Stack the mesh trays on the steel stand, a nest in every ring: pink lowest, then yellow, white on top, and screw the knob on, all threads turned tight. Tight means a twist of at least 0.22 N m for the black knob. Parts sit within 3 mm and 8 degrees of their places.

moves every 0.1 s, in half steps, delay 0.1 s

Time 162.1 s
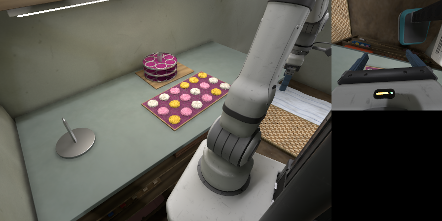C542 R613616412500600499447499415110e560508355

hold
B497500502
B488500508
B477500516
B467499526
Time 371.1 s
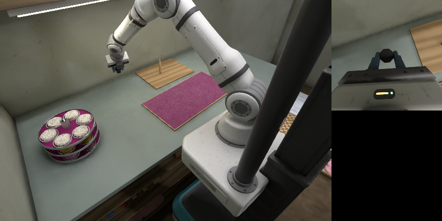C542 R423640489478585548590500543038e500537418

R444482395499478501500
R448482393500476500500
R454482390500476500500
R458482389499476499500
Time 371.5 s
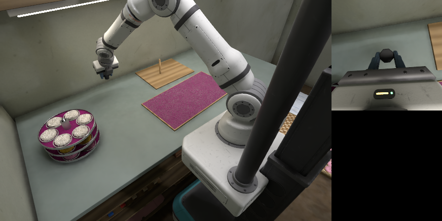C542 R411636464469585543581500558038e498532405

R461482389499478499500
R465484387500478500500
R466482385499476501500
R468482384499476501500
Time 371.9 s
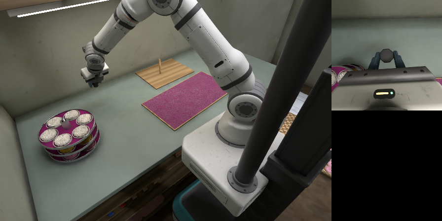C542 R405633444463585539572500569038e498529398

R468482384500476500500
R468482384500476500500
R469482385500476500500
R469482385500478500500
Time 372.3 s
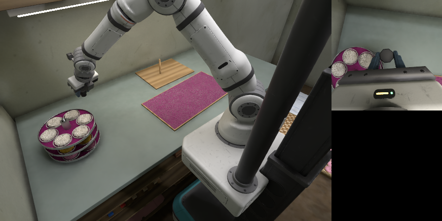C542 R398629421457585532560500580038e499526388

R469484385499478499500
R468484387499478499500
R473486399499480501500
R478490415499484501500
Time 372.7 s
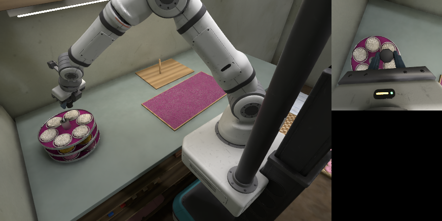C542 R392625398454585525547500588038e498526379

R483498441499490501500
R490502466500494500500
R495502485
R500500494
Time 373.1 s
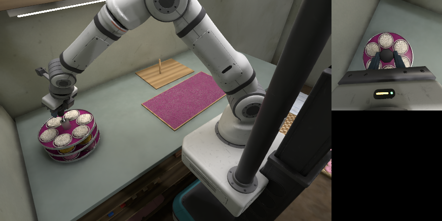C542 R389625387452585521541500591038e497526375

hold
R500500500
hold
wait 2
R499508501
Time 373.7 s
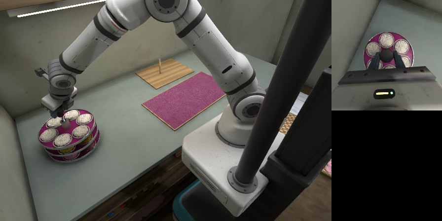C542 R389625387451585521541500591038e497526374

R499518501
R499526501
R501528501
R501524501
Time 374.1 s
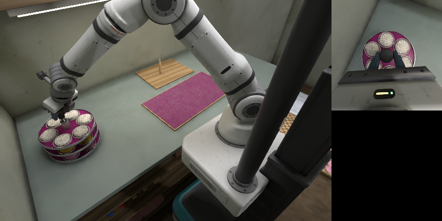C542 R389629387451585521541500591038e496528374

R500516500
R500508500
hold
hold
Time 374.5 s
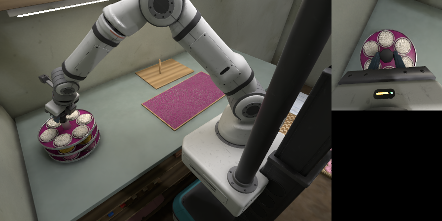C542 R389632387451585522541500591038e494529374

R501502499500500500510
hold
hold
hold
hold
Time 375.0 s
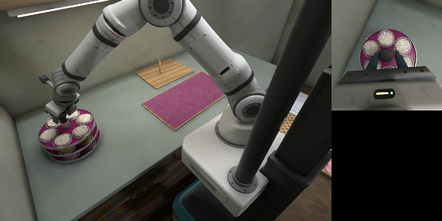C542 R389632387451585522541500591048e494529374

hold
R499498501500500497500
R501498501497500494500
R501500501494500486500
R501498501489500476500
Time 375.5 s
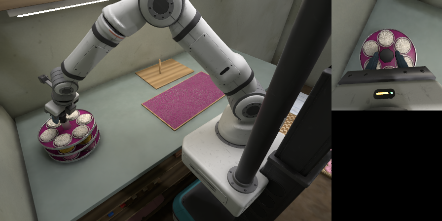C542 R389632387453586521541500591048e494529375

R501498499486500471500
R503498497484500467500
R503498497484500464500
R501498499484500464500
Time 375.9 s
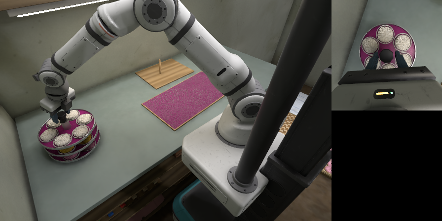C542 R390632387470594513541500591048e490533377

R503500500484500467500
R504498498486500471500
R503498497489500479500
R501500499494500486500
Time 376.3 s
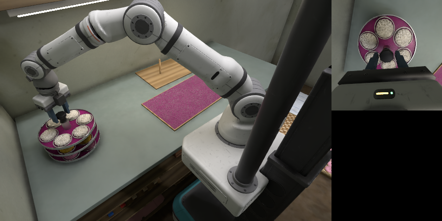C542 R390631387493600503541500591048e482542379

R503500500497500492500
hold
hold
hold
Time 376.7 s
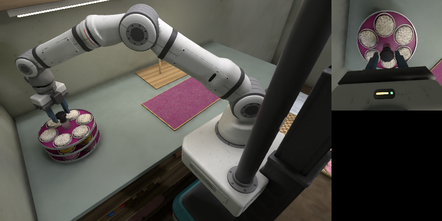C542 R390631386500600500541500591048e479546380

hold
hold
R500500500500500500479
hold
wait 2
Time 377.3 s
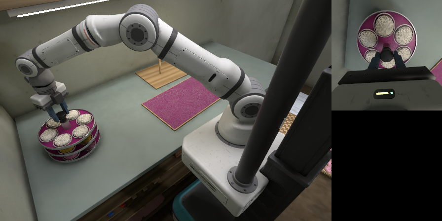C542 R390631386500600500541500591038e479546380

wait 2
R499500501500508500500
R499502501500522500500
R499502501500552500500
R499502501500586500500
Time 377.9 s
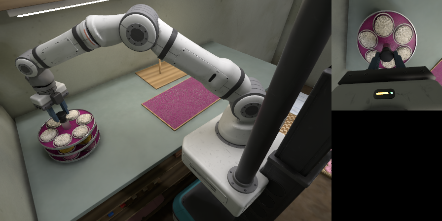C542 R390631386500600500550500587038e479546380

R499502501500610500500
R499502501499618501500
R500502503497620500500
R500502503497620500500
